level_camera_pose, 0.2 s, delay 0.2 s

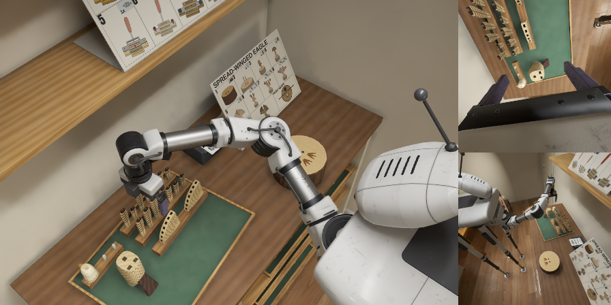R -235 1039 677, 1 100 0, 82 -1 -57, 110. Base. Camera 2209, -1 78 63, 100 1 0
R441760419501600500582499443110 B500500500

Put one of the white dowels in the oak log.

B518549524
